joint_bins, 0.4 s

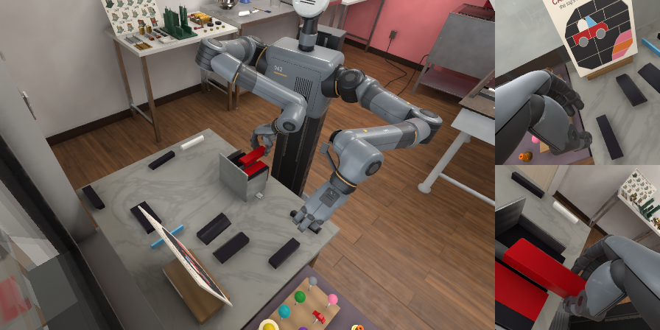R joints 104 27 -88 115 117 -103 -150, 359 9 135, 0 0 -100, -25 -97 0, 34, tips 16 21 124, 26 71 125, 6 72 124, -13 42 57. L joints 57 79 -45 99 90 -67 29, 631 298 231, -16 -20 -97, -98 15 13, 35, tips 16 -21 124, 26 -73 124, 6 -72 125, -13 -41 67. Torso joints 673. Base. Camera 1123 376 854, -63 -35 -69, -53 85 6

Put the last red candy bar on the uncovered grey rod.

123 127 122 131 118 135 132 53 128 128 128 128 128 128 128 128 128 128 128 128 128 128 128 128 128 128 128 93 128 128 128 128 128 128 128 128 128 128 128 128 128 128 128 128
